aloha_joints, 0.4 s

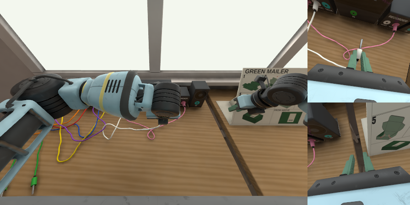R joints 103 75 -77 117 70 -73 44, 513 -387 127, 42 0 -91, 0 -100 0, 26. L joints 114 9 -89 109 63 -95 98, 464 -32 132, 43 0 -90, -1 -100 0, 13. Torso joints 414. Base. Head 0 46. Camera 192 -1 502, 70 0 -72, 0 -100 0
[1.989, 0.164, -1.556, 1.898, 1.106, -1.656, 1.704, 0.12, 1.792, 1.311, -1.340, 2.041, 1.225, -1.282, 0.761, 0.24, 0.414, 0.000, 0.000, 0.000, 0.000, 0.798]

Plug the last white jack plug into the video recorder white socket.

[1.990, 0.169, -1.555, 1.906, 1.106, -1.656, 1.708, 0.00, 1.794, 1.311, -1.339, 2.047, 1.223, -1.287, 0.767, 0.24, 0.414, 0.013, -0.019, 0.000, 0.000, 0.797]
